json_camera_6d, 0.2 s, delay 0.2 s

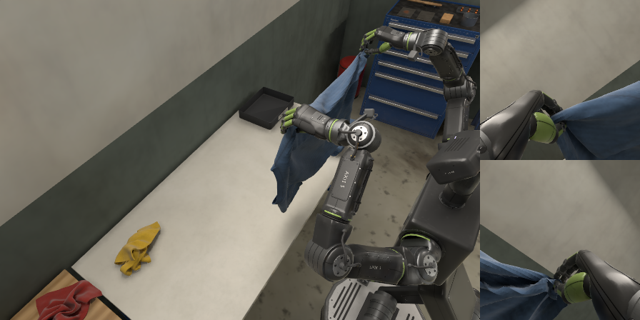R 459 -400 1204, -47 25 85, -64 -75 -14, 0, tips 16 43 122, 21 58 125, 4 58 125, -13 54 122, -28 55 109. L 148 -92 934, -44 25 86, 63 77 10, 0, tips 16 -43 122, 21 -59 125, 4 -58 124, -13 -54 122, -28 -57 109. Base. Camera 1294, -6 -68 -73
{"right": {"position": [0.459, -0.400, 1.204], "rotation": [-0.602, 0.610, -0.514, -0.645, -0.752, -0.138], "gripper": 0.000, "thumb": [0.016, 0.043, 0.122], "index": [0.021, 0.058, 0.125], "middle": [0.004, 0.058, 0.125], "ring": [-0.013, 0.054, 0.122], "little": [-0.028, 0.055, 0.109]}, "left": {"position": [0.148, -0.092, 0.934], "rotation": [0.639, -0.590, 0.493, 0.634, 0.767, 0.096], "gripper": 0.000, "thumb": [0.016, -0.043, 0.122], "index": [0.021, -0.059, 0.125], "middle": [0.004, -0.058, 0.124], "ring": [-0.013, -0.054, 0.122], "little": [-0.028, -0.057, 0.109]}, "base": [0.000, 0.000, 0.000]}

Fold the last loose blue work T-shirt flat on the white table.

{"right": {"position": [0.470, -0.351, 1.185], "rotation": [-0.602, 0.610, -0.515, -0.683, -0.728, -0.063], "gripper": 0.000, "thumb": [0.016, 0.051, 0.119], "index": [0.021, 0.052, 0.123], "middle": [0.004, 0.055, 0.124], "ring": [-0.013, 0.054, 0.122], "little": [-0.027, 0.056, 0.109]}, "left": {"position": [0.157, -0.039, 0.913], "rotation": [0.620, -0.597, 0.509, 0.675, 0.736, 0.042], "gripper": 0.000, "thumb": [0.016, -0.050, 0.119], "index": [0.021, -0.051, 0.123], "middle": [0.004, -0.058, 0.124], "ring": [-0.013, -0.054, 0.122], "little": [-0.028, -0.057, 0.109]}, "base": [0.000, 0.000, 0.000]}
